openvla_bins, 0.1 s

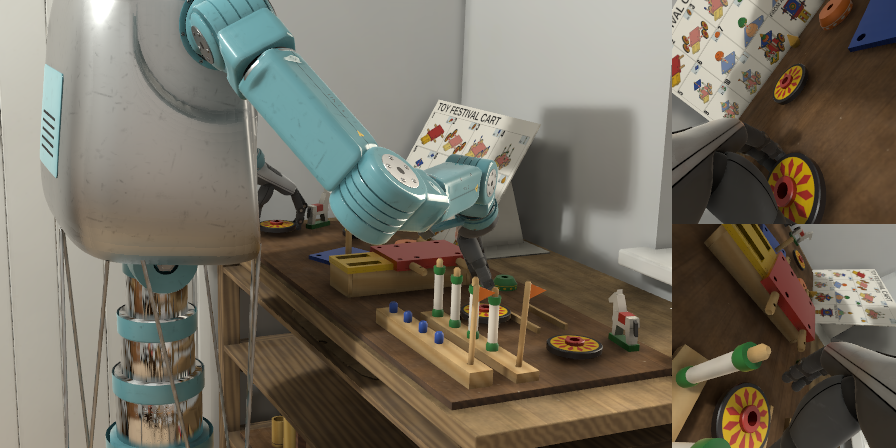R 236 95 1688, 32 92 23, -4 -23 97, 94, tips 15 -8 124, 21 101 126, 4 102 125. L -124 1 2226, -8 93 37, -93 7 -37, 74, tips 15 -3 125, 21 -92 126, 4 -92 125. Base. Camera 1307, 2 -97 -23

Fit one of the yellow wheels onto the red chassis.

128 128 128 128 128 128 251 128 128 128 128 128 128 128 128 128 135 122 121 117 129 125 156 128 128 128 128 128 128 128 128 128 128 128 128
